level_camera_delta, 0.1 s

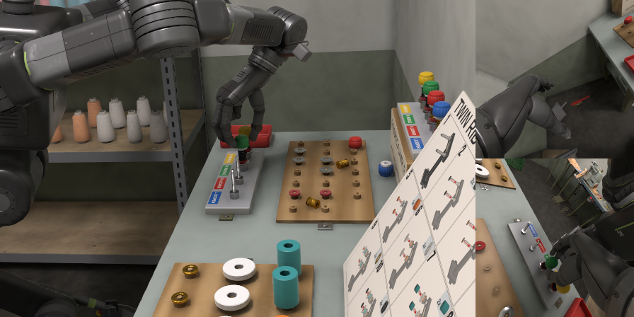R -22 424 1115, -3 100 -1, -90 -3 -44, 31, tips 15 24 124, 24 70 125, 6 70 125, -10 40 64, -22 39 59. L -79 312 1564, 0 100 0, -99 0 -12, 96, tips 15 12 123, 21 -106 124, 4 -106 125, -13 -107 122, -28 -104 102. Base. Camera 508, -3 39 92, 100 7 0

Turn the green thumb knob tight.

R499500500500440500501t500500500i500500500m500500500r500500502l500500500 L499500500 B500500500
